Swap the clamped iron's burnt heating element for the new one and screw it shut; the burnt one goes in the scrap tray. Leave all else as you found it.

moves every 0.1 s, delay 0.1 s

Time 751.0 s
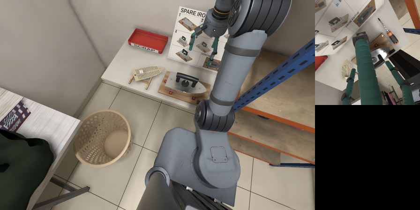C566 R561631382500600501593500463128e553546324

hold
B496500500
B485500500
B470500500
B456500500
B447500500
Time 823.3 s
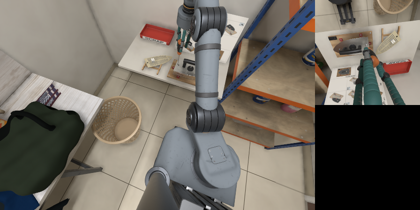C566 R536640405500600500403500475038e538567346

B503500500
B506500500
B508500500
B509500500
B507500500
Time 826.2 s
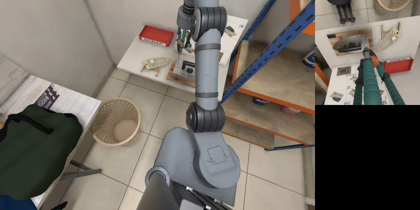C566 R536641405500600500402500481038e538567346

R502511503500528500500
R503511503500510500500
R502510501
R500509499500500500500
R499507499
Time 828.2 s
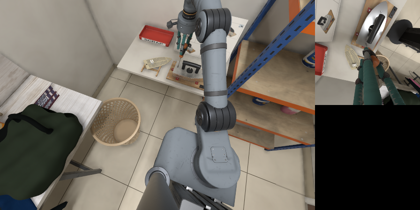C566 R537647408500600500580500440038e542570349

R497505501500441500500
R497505501499441501500
R498505501499440501500
R498505500499440501500
R498505499499441501500
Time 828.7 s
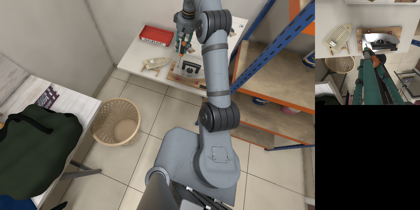C566 R537647408501600500590499543038e543571349

R498505498499441501500
R498505498499441501500
R499505498499441500500
R499505498499441500500
R500505498499445500500
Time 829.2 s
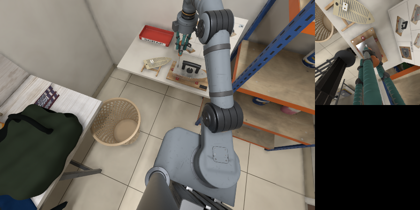C566 R536647407500600501504499600038e544571349

R500505498499465500500
R500505499498487500500
R500505499498497500500
R500505499
hold
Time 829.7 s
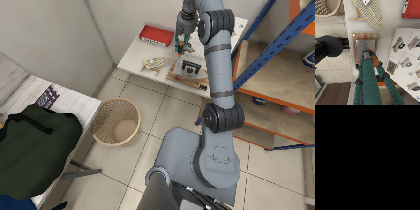C566 R536647407500600501463499593038e545571348

hold
R500498499
R500492499499504500500
R500491500500525500500
R499494501500547500500
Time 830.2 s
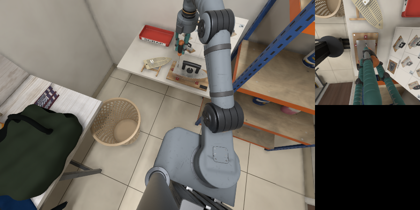C566 R536645406500600500477500597038e545570348

R499497501500558500500
R500499502500560500500
R501498501500560499500
R501498501500559500500
R500498501500559500500
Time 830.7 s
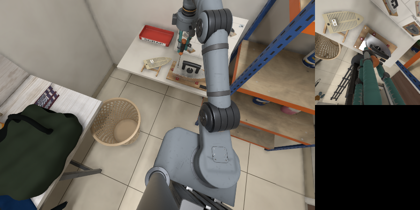C566 R536644407500600500569500572038e543571349

R501498501500560500500
R501498500500560499500
R501497500500560499500
R501497499500560500500
R501498499501560500500
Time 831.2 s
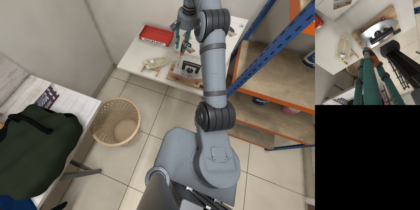C566 R536643407500600500595500469038e542570349

R501498499500560499500
R500498498500560499500
R500498498500560499500
R500498498500560500500
R500497498500560500500
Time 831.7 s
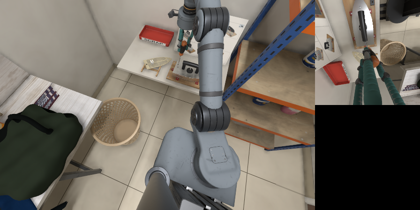C566 R537642406500600500513500401038e540569348

R499498498500559499500
R499498498500559499500
R498498498500560499500
R498498498500560500500
R498498498500556500500
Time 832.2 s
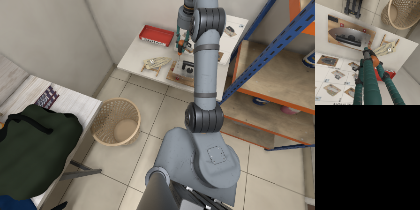C566 R536641405500600500416500445038e537568346

R499499499500535500500
hold
R500500500499502500500
hold
hold
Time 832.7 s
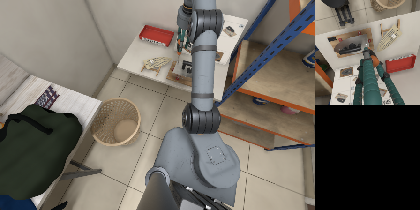C566 R536640405500600500401500485038e536569346

hold
hold
hold
R503509503
R505518505
R504516503
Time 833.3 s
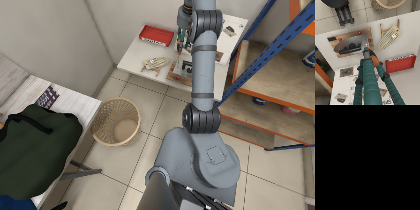C566 R537643406500600500401500485038e536571348

R500509501
R498505499
R499505499501496499500
R501504500500475500500
R502503501500453500500
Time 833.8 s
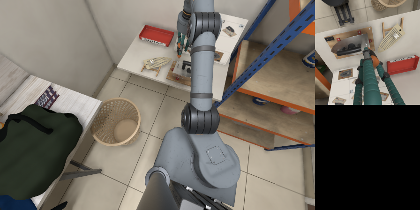C566 R537647406500600500402500478038e536571348

R502503501500443500500
R502503501500440500500
R501503502500440500500
R501503502500440500500
R501503502500440500500
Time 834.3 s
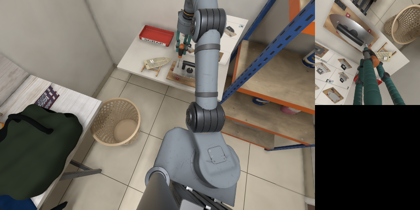C566 R537647407500600500472500404038e539569348

R500503502500440500500
R500503502500440500500
R500502502500440500500
R500502502499440501500
R499502501499440500500
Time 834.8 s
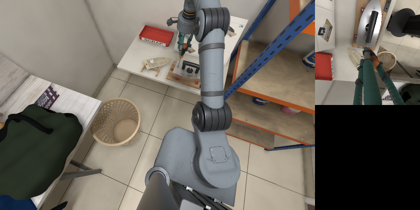C566 R537647407500600500573500432038e542570349

R499502501500440500500
R498502500500440501500
R499502500500440501500
R499501500499440500500
R499501499499440500500
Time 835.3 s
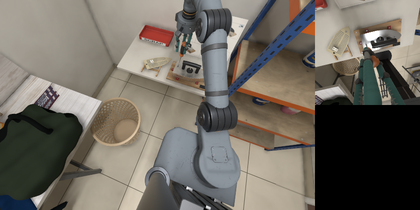C566 R537647407500600500593500536038e543571349

R499501498500441500500
R499501498500441501500
R500501498499441500500
R500501499499441500500
R500500498499445500500
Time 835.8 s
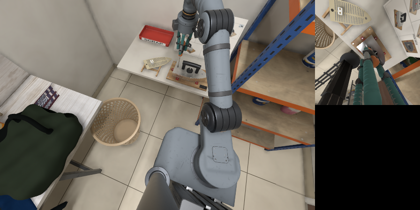C566 R536647407500600501520499598038e544571348

R500494498499465500500
R500489499500491500500
R500490500500523500500
R499494501500548499500
R500498501500558499500
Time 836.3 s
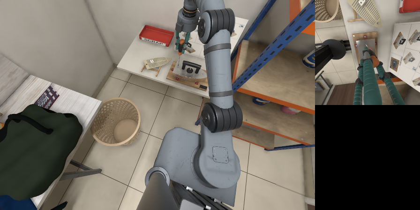C566 R536644407500600500492500600038e544570349

R500499501500559500500
R500498501500560500500
R500498500500560500500
R500498500500560500500
R501498501500560499500
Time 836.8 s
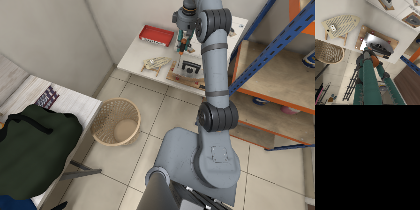C566 R536643407500600500586500551038e543570348

R501498500500560499500
R500498500500560500500
R501498499501560500500
R501498499500560499500
R500497499500559499500
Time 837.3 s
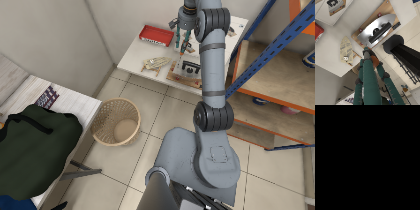C566 R537642407500600500589500454038e541569348

R500498499500559499500
R500498498500560500500
R500498498500560500500
R499498498500560499500
R499498498500560499500
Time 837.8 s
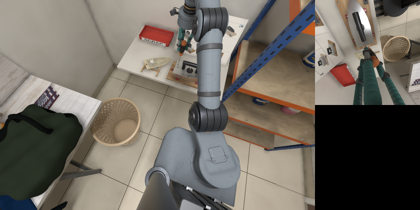C566 R537641406499600500497500400038e539569347

R498498499500560499500
R499498499500560499500
R499498498500560499500
R499498499500556500500
R499499499500535500500
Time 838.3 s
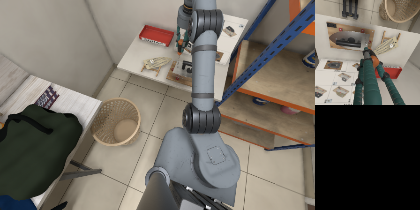C566 R536640405500600500409500460038e535569346

hold
R500500500
hold
hold
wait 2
R503510502
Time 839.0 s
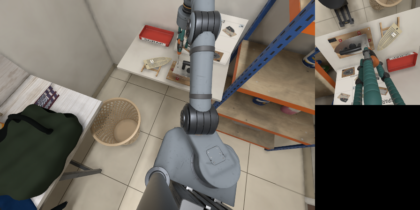C566 R536640405500600500401500489038e535570346

R505519504
R503517503
R500509501
R499505499
R499505499500496500500
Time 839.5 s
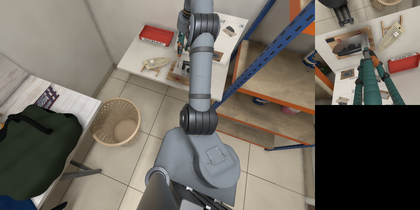C566 R537646406500600500401500489038e535572347

R500503500500476500500
R501502501500453500500
R501502501499442500500
R501502501499440500500
R501502501500440501500
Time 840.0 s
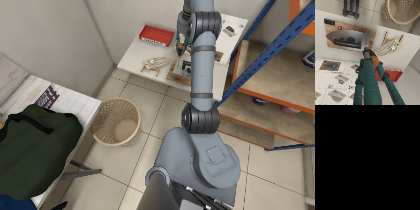C566 R537647407500600500423500436038e536571348

R501502501500440501500
R500502501500439501500
R499502502500439500500
R499502501500440500500
R499502501500440501500
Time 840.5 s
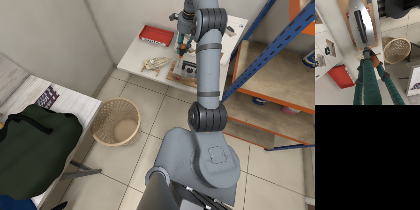C566 R537647407500600500524500403038e539569348

R499502501499440501500
R499502501499439501500
R498502500499439501500
R498502499500440501500
R498502499500440501500
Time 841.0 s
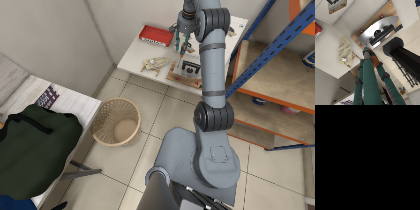C566 R537647407500600500598500480038e542570349

R499502499499440501500
R499502499499440500500
R499502499499440500500
R499502498499439500500
R500502498499439500500
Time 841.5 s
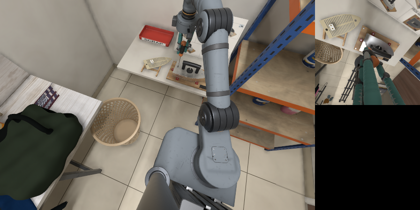C566 R536647407500600501561499579038e543570348

R500502498499440500500
R501500498499444500500
R500495499499465500500
R500489499499491500500
R499490500500523500500
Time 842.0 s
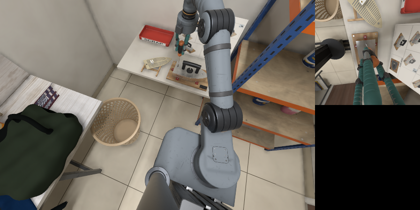C566 R536646406500600500469500595038e545570348

R499494500500547499500
R500498501500558499500
R500499501500560500500
R500498501500560500500
R500497500500560500500
